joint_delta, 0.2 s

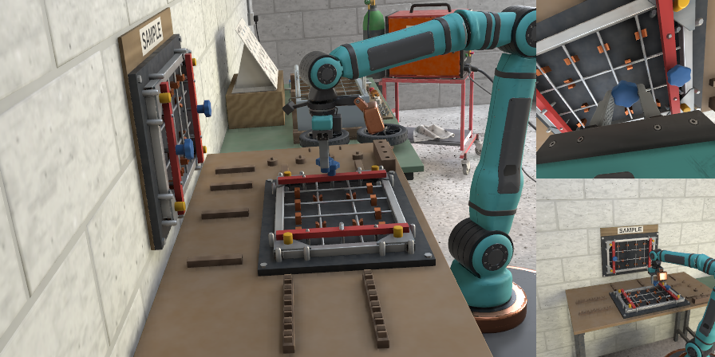R joints -23 -15 112 -1 82 -157, 471 172 133, 0 -1 -100, 1 -100 1, 40. Camera 380 1728 663, 14 -93 -34, -99 -12 -8

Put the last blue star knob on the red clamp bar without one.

R415523482507498479490
